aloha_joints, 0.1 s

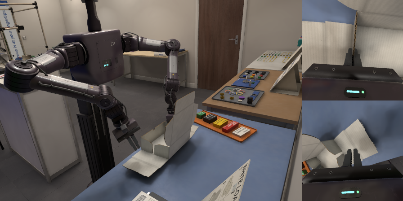R joints 88 69 -118 120 -42 -19 -15, 433 -228 138, 31 19 -93, -51 -79 -34, 5. L joints 81 33 -125 95 -38 -20 -34, 469 126 30, 24 -11 -96, -4 -99 10, 3. Torso joints 835. Base. Camera 930 -828 675, -51 77 -38, 85 53 -7
[1.412, 0.567, -2.175, 1.663, -0.665, -0.348, -0.593, 0.02, 1.544, 1.204, -2.053, 2.093, -0.740, -0.340, -0.256, 0.05, 0.835, 0.000, 0.000, 0.000]

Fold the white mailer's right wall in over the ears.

[1.393, 0.621, -2.184, 1.668, -0.570, -0.314, -0.654, 0.00, 1.526, 1.351, -2.088, 2.067, -0.602, -0.232, -0.650, 0.07, 0.835, 0.000, 0.000, 0.000]
